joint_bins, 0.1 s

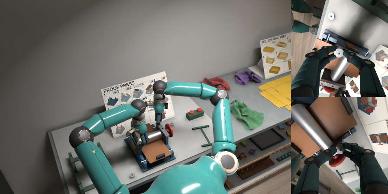R joints -38 145 89 95 -63 95 -87, 472 -185 162, 1 0 -100, 79 -61 1, 13, tips 0 -15 144, 12 16 146, -12 16 146. L joints 151 45 -91 101 -55 83 99, 404 -18 160, -1 0 -100, 96 26 -1, 14, tips 0 17 145, 12 -15 147, -12 -14 146. Torso joints 375. Base. Camera -371 443 1177, 65 -42 -63, -54 -84 0

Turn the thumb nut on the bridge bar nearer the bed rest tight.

131 129 123 128 129 126 170 0 128 126 129 128 130 129 128 129 128 123 127 135 128 124 133 88 0 128 128 128 128 127 129 128 128 128 128 128 128 128
